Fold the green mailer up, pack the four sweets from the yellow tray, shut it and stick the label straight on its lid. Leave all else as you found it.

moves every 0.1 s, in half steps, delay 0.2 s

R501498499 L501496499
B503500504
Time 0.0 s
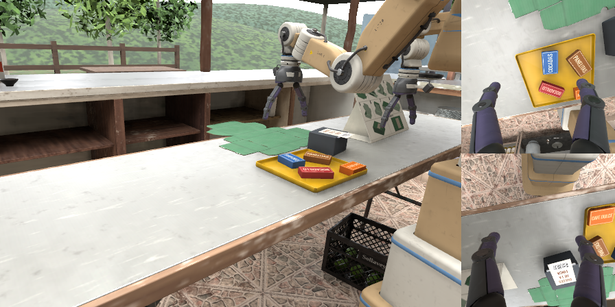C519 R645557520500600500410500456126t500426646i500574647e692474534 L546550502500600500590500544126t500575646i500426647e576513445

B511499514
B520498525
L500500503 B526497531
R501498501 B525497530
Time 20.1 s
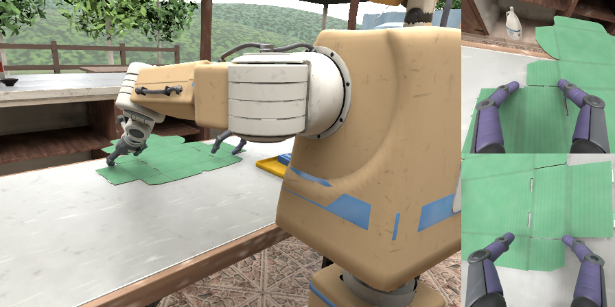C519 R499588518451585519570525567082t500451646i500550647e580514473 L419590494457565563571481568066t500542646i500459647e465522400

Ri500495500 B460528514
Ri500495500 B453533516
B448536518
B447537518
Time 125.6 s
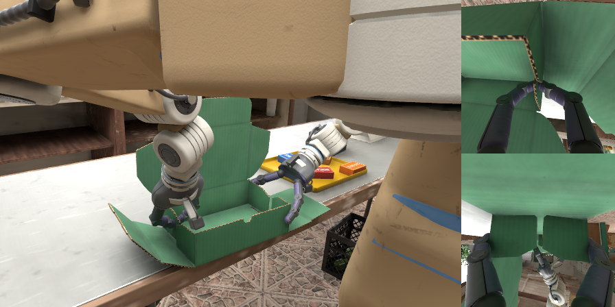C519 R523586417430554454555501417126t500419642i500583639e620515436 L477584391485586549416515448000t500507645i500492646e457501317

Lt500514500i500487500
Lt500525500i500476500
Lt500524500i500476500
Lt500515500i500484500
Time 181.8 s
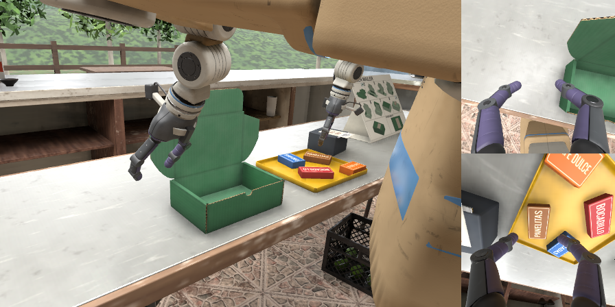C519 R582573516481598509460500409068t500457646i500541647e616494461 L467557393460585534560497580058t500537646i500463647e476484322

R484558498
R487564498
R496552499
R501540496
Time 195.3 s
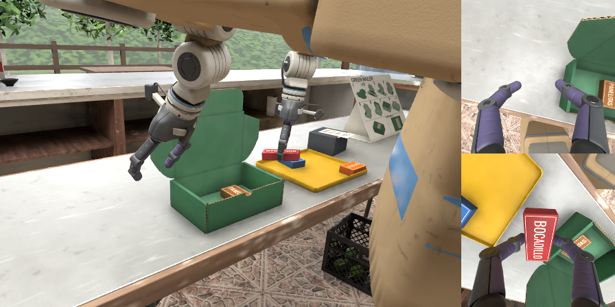C519 R536569460490599498471495404039t500473646i500529646e597483459 L467557393460585534560497580058t500537646i500463647e476484322

R407490417507534499500e392486433
R407494414508538503500e399492426
R409498413510540507500
R413504414511542511500
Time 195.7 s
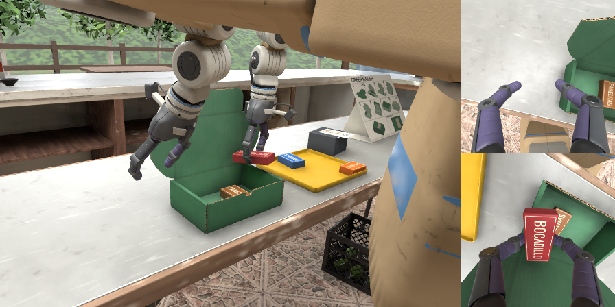C519 R516567444493600504449500414039t500473646i500529646e574479448 L467557393460585534560497580058t500537646i500463647e477484322

R417510416511542514500e422516409
R441524437508532511500e441520423
R469540466506518509500
R489552489
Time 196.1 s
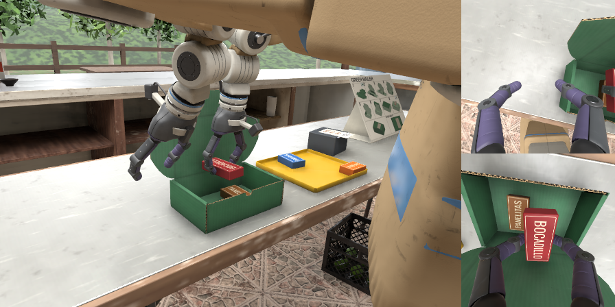C519 R497569427488598514426501433039t500473646i500529646e556481431 L467557393460585534560497580058t500537646i500463647e477484323

R500556497500502503500
R503558500
R504556499
R504546499
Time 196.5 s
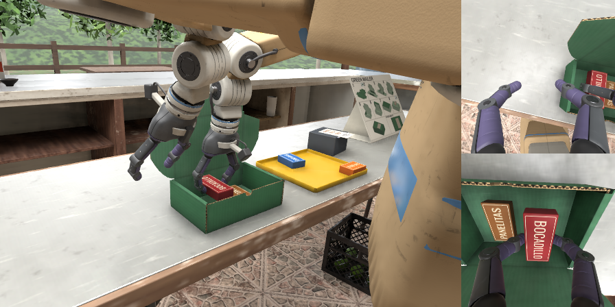C519 R494581425487598516422500437039t500473646i500529646e551488425 L467557393460585534560497580058t500537646i500463647e477484322

R501530499
R501514499
hold
hold
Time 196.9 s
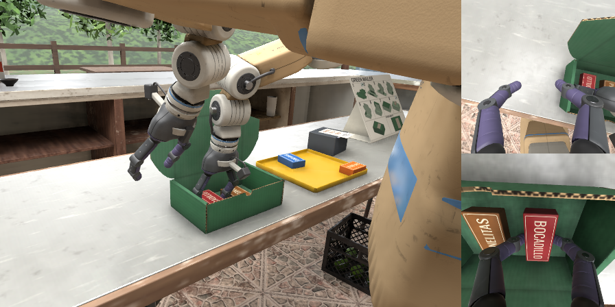C519 R494590425487598516422500437039t500473646i500529646e550495423 L467557393460585534560497580058t500537646i500463647e477484322

hold
Rt500508498i500488497
Rt500499500i500499500
Rt500498500i500502500
Rt500496500i500504500
Rt500497500i500504500
hold
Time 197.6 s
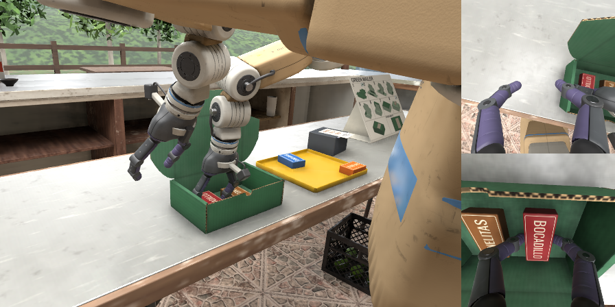C519 R494590425487598516422500437042t500471646i500530646e550496423 L467557393460585534560497580058t500537646i500463647e477484322

Rt500497500i500501500
hold
hold
Rt500499500
Ri500501500
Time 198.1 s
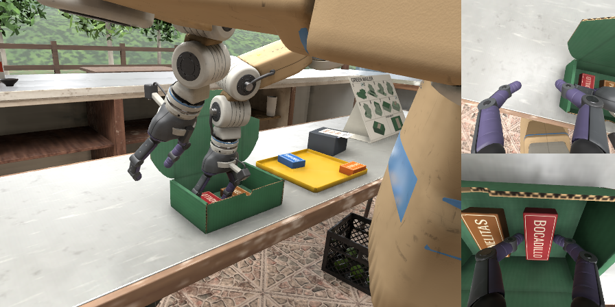C519 R494590425487598516422500437050t500467646i500534646e550496423 L467557393460585534560497580058t500537646i500463647e477484322

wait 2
R504476499t500489500i500510500
R504454499
R503432500t500492500
R504422501
R515428516500500497500
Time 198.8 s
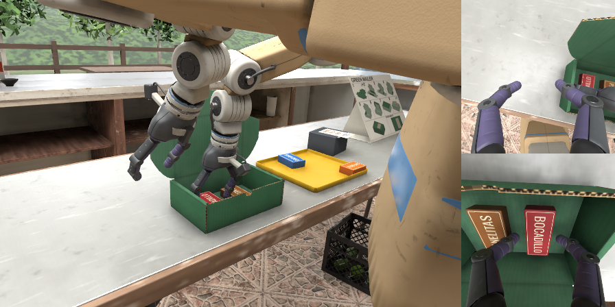C519 R494586425486598516422500437067t500458646i500541646e551493424 L467557393460585534560497580058t500537646i500463647e477484322

R531442534500500494500
R553464563499500493500
R570482583497500491500
R581492591496500493500
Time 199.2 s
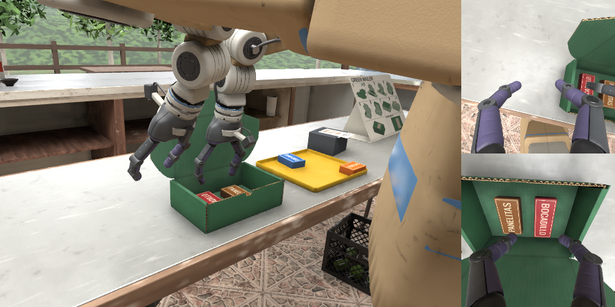C519 R496573427487598516422500437072t500455646i500544646e554484429 L467557393460585534560497580058t500537646i500463647e477484322

R583492590497500494500e563490561
R584492588497500494500e570488557
R583494584496502496500e567494549
R584496588497504497500e570502546
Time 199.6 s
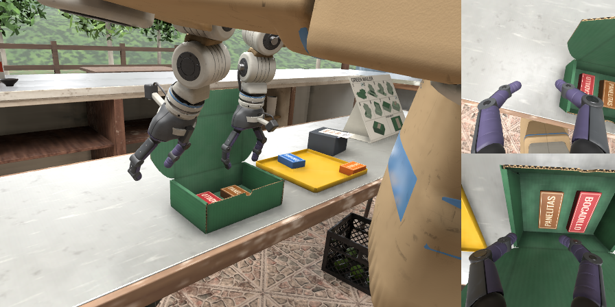C519 R513569447492599514422503437072t500455646i500544646e568481444 L467557393460585534560497580058t500537646i500463647e477484322

R580498590499506499500e568502537
R577502593500508500500e565504532
R574502595501510501500e559508526
R571504598503510503500e554508520
